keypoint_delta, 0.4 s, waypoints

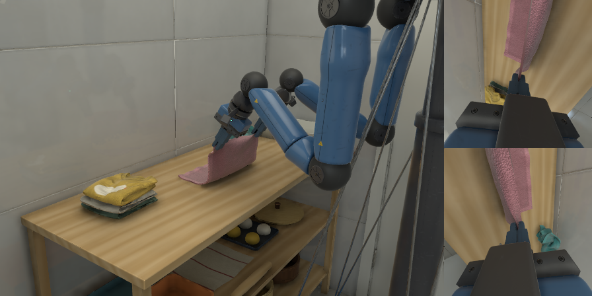R 130 392 1393, -42 86 30, -70 -52 49, 5. L -2 380 1206, -42 86 30, 70 52 -49, 3. Base. Camera 526, 1 31 95, 100 -2 0

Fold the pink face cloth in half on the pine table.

R510509493509505492502502497 L510509493503501498509507494 B500500500
